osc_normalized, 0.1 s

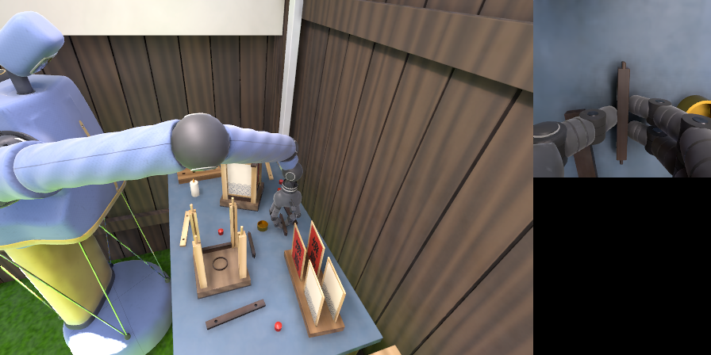R 853 13 806, -4 -1 -100, -99 -12 4, 8, tips 0 -15 177, 15 14 178, -15 16 178. Base. Camera 735 -776 1626, 4 80 -60, 100 -1 5

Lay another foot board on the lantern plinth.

[0.001, 0.000, 0.059, 0.000, 0.000, 0.000, 1.00, 0.000, 0.000, 0.000, 0.000, 0.000, 0.000, 0.000, 0.000, 0.000, 0.000, 0.000, 0.000]
